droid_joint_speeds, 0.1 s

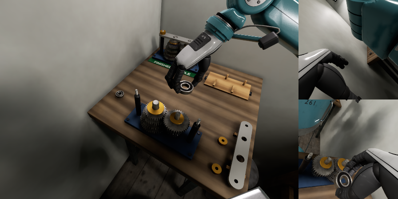R joints 85 59 -53 115 113 -84 -35, 422 -196 162, 0 -1 -100, -4 100 -1, 38, tips 15 19 124, 24 72 125, 7 72 125. L joints -27 21 118 142 141 -101 -23, 151 360 206, 42 -23 -88, -77 42 -48, 96, tips 15 12 123, 21 -106 124, 4 -106 125. Torso joints 224. Base. Head -16 50. Camera 178 -21 433, 62 -18 -76, -27 -96 0

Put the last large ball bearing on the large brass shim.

[0.00, -0.50, -0.22, 0.17, -0.41, 0.26, 0.54, 0.76, 0.000, 0.000, 0.000, 0.000, 0.000, 0.000, 0.000, 0.000, 0.000, 0.04, -0.06, -0.07, 0.03, -0.06, -0.04, -0.04, 0.00, 0.000, 0.000, 0.000, 0.000, 0.000, 0.000, 0.000, 0.000, 0.000, 0.022, 0.000, 0.000, 0.00, 0.00, 0.00]
